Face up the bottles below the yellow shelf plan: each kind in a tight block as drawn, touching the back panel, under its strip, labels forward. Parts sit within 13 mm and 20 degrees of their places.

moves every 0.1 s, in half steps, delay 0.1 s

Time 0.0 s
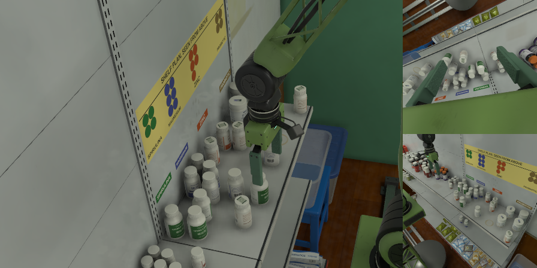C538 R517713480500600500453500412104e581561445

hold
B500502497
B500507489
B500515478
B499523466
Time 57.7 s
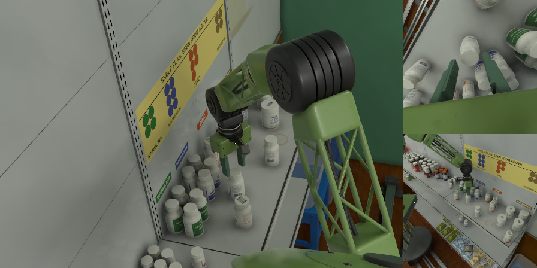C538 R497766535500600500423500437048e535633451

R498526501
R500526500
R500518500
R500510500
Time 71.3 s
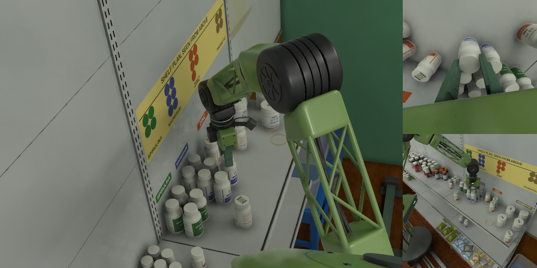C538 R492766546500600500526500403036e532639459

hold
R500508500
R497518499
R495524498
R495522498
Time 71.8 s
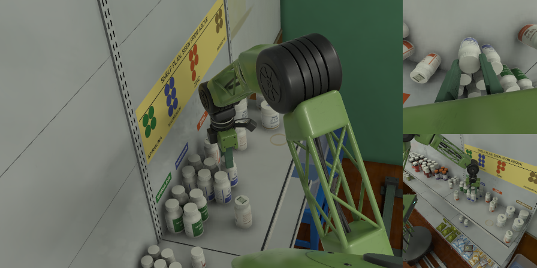C538 R492768546500600500526500403036e531639459

R497516497
R497510499
R497504499
R498504501500500500510
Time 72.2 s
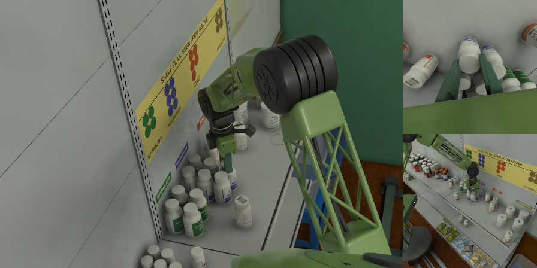C538 R491772545500600500526500403036e530640461

R500504500500500500508
hold
hold
R500498500
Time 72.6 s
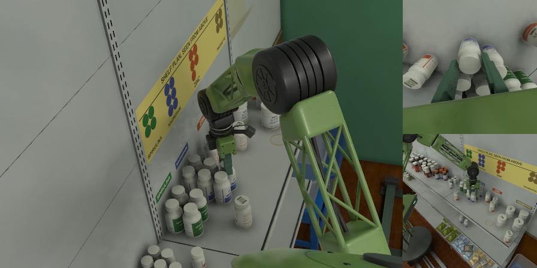C538 R491773545500600500526500403044e530641461

hold
hold
R500486500
R499472503501498502500
R496460511500498504500
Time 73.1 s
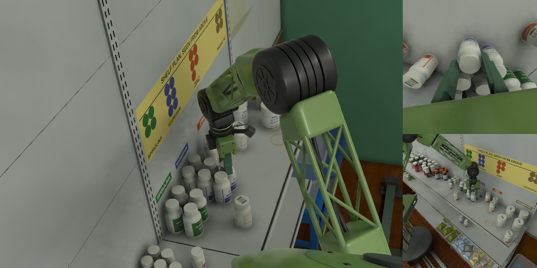C538 R491772546500600500526500403044e530640461

R489460525497496508500
R479472547494492516500
R472488565492490521506
R466500581492488526500
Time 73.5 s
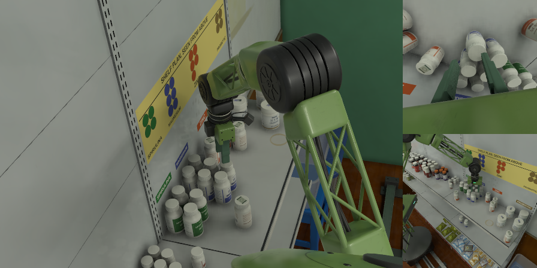C538 R488764551494600498529500404044e532640462

R462500587493488527500
R466500581492488526500
R473502567492490521500
R480508544494494516500
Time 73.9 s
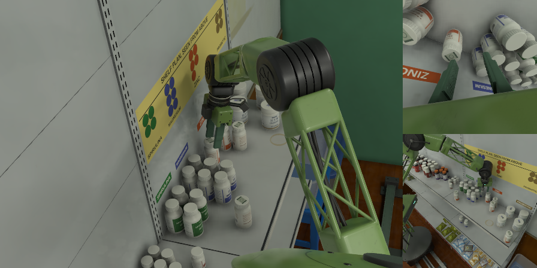C538 R481763568476597490538500407050e532651477

R487512525496496511500
R495510513
hold
hold
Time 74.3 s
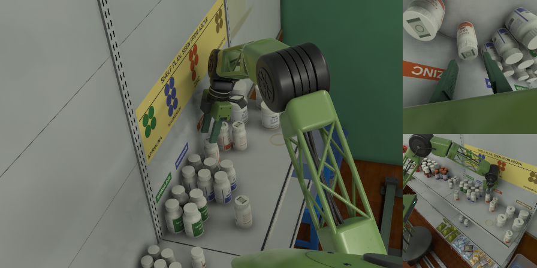C538 R478765575469594486541499409050e532657485

hold
R500514500
R502526499
R502532499
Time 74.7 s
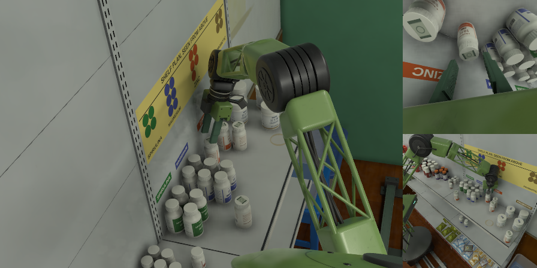C538 R478766575469594486541500409050e532658485

R502528499
R500518500
R498510501
R499504498
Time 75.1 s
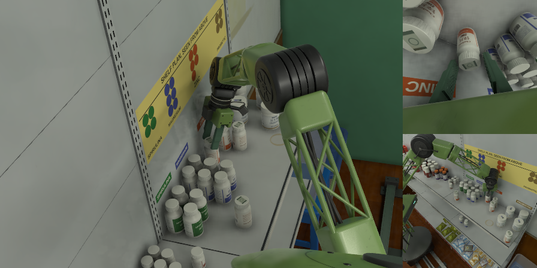C538 R478772575469594486541500409050e531659487

R500502500500500500482
hold
hold
hold
hold
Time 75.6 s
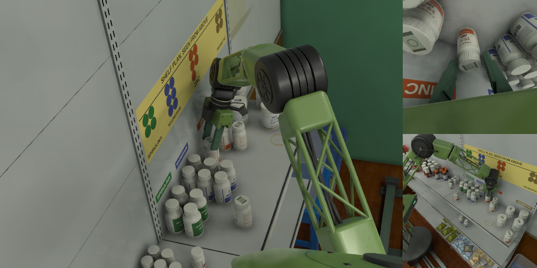C538 R478772575469594486541500409050e531660487

hold
hold
hold
hold
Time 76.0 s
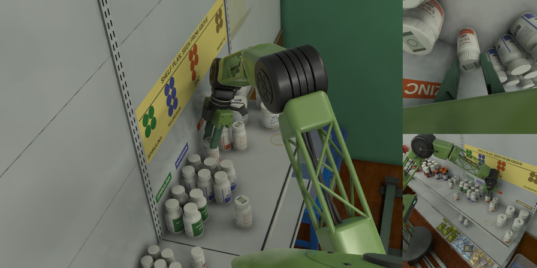C538 R478773575469594486541500409038e531660487

hold
R501488502500506500493
R500474504500514500500
R497466508500524500500
R498468514500536500500
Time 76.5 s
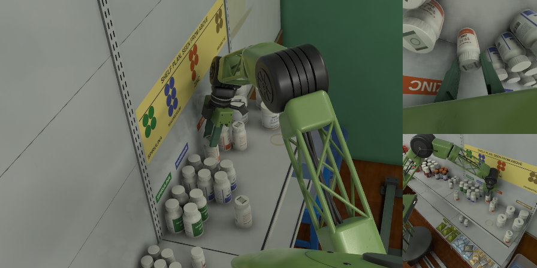C538 R478770575469594487537500407038e532658486

R497480519501548502500
R496490521501554502500
R495500524500556500500
R498500525502554499500
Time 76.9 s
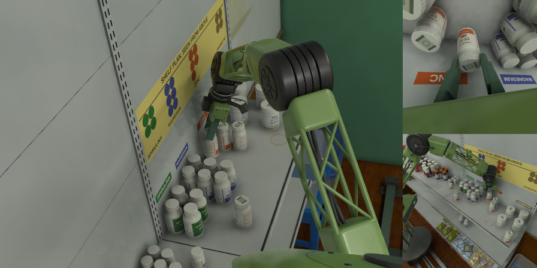C538 R478766579465594498505500400038e533655482

R498498521502550499500
R498498516500544500500
R499502512500530500500
R501504506500518500500
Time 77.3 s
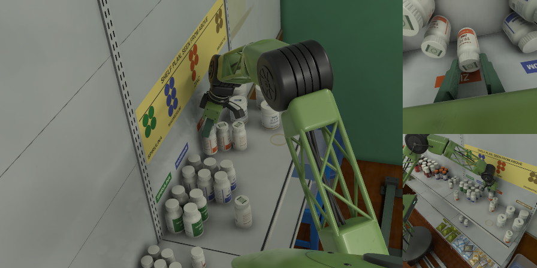C538 R477766583468594511468500405038e532653480

R501502502500510500500
hold
R500500500
hold
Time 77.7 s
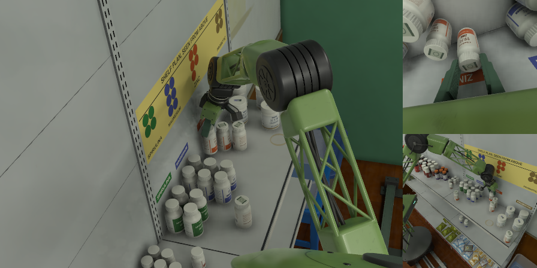C538 R477766584469594514459500409038e532653479

hold
hold
R500512500
R501524502
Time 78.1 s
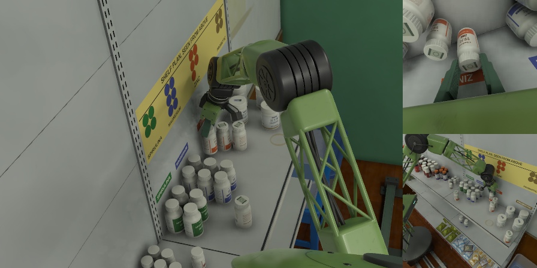C538 R477766584469594514460500409038e532653479

R499526503
R497522503
R496514502
R496512502
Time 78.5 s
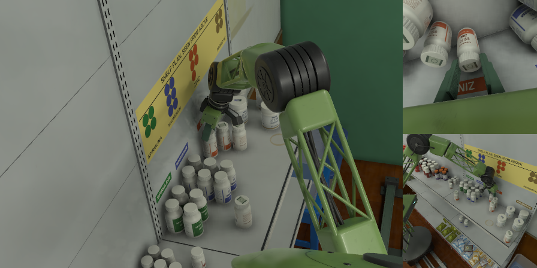C538 R477771585469594514460500409038e531655481

hold
R501504502500500500510
R501504502500500500509
hold
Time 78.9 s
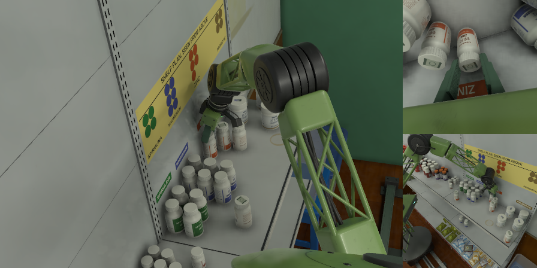C538 R476773585469594514460500409038e531656482

hold
hold
hold
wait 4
R500488500
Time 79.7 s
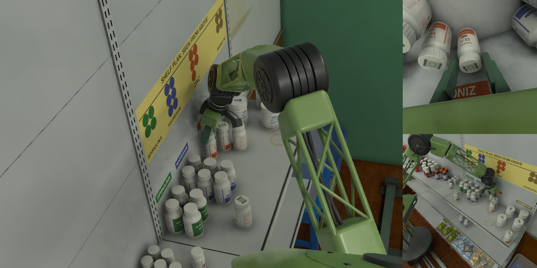C538 R476773585469594514460500409047e531656482

R500476500
R503464501
R507464506
R520476515
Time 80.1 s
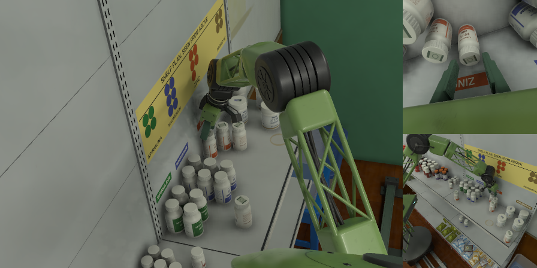C538 R477767586469594514460500409047e532654480

R533490525
R541500534
R542500536
R534500527
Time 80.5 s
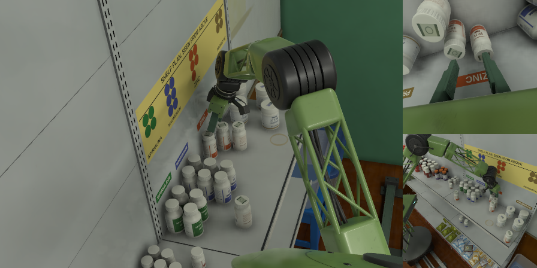C538 R484765591469594514460500409047e535655483

R523502516
R510500507
R502500504
hold
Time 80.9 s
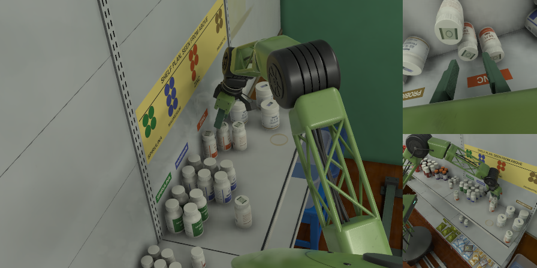C538 R488765594469594514460500409047e537656485

hold
R500514500
R503526501
R501532502
R500528500
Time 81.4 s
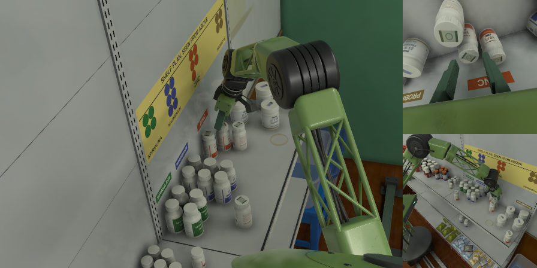C538 R488768594469594514460500409047e537657486

R499518498
R500510500
hold
R500502500
